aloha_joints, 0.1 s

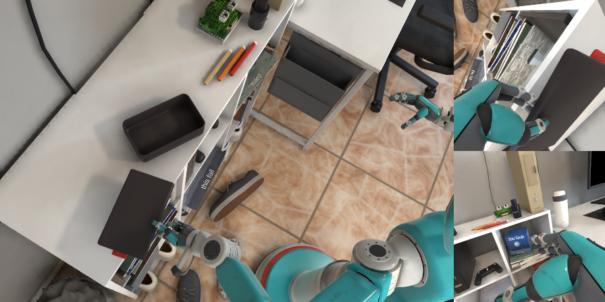R joints 26 53 -14 117 -92 41 -133, 372 -102 69, 3 92 -38, 100 0 8, 63, tips 10 -8 81, 14 69 82, 3 70 83, -8 70 80, -19 69 68. L joints 60 122 -80 109 -139 27 76, 243 521 55, 73 68 0, 0 1 100, 10, tips 10 -19 82, 16 -38 83, 4 -38 82, -7 -26 40, -14 -26 36. Torso joints 297. Camera 72 533 917, 32 -21 -92, -26 -96 13
[1.041, 2.126, -1.404, 1.907, -2.422, 0.464, 1.333, 0.15, 0.010, -0.019, 0.082, 0.016, -0.038, 0.083, 0.004, -0.038, 0.082, -0.007, -0.026, 0.040, -0.014, -0.026, 0.036, 0.454, 0.928, -0.251, 2.044, -1.605, 0.710, -2.321, 1.00, 0.010, -0.008, 0.081, 0.014, 0.069, 0.082, 0.003, 0.070, 0.083, -0.008, 0.070, 0.080, -0.019, 0.069, 0.068, 0.297]

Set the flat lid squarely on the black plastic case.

[0.921, 2.169, -1.253, 1.905, -2.244, 0.408, 1.190, 0.00, 0.012, -0.033, 0.077, 0.014, -0.031, 0.080, 0.004, -0.032, 0.080, -0.007, -0.026, 0.038, -0.014, -0.026, 0.034, 0.455, 0.927, -0.252, 2.043, -1.606, 0.711, -2.321, 1.00, 0.010, -0.008, 0.081, 0.014, 0.069, 0.082, 0.003, 0.070, 0.083, -0.008, 0.070, 0.080, -0.019, 0.069, 0.068, 0.297]
